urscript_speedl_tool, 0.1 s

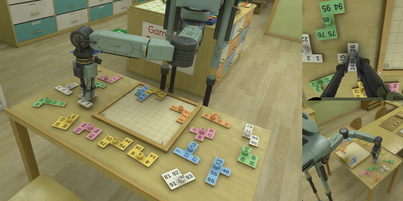R -223 561 844, 0 100 0, 85 0 -53, 19. Base. Camera 603, 4 56 83, 100 -8 0

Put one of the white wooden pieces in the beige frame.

speedl(in_tool([0.004, 0.072, -0.096, 0.01, -0.02, -0.48]), a=5)
rq_move(231)
set_base([0.000, 0.000, 0.00])
